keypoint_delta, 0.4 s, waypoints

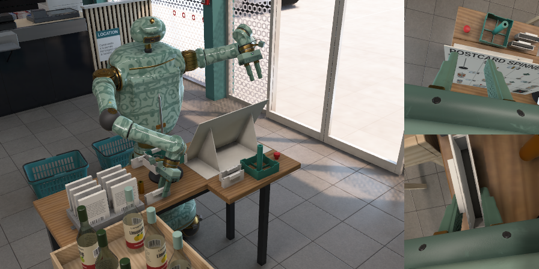R -200 985 1398, -31 91 -27, -61 2 79, 26. L 230 631 1798, 28 89 -37, -80 0 -60, 40. Base. Camera 1772, -2 46 89, 100 3 0

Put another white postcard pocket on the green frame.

R501495500495501505501499497 L500500500 B499500500
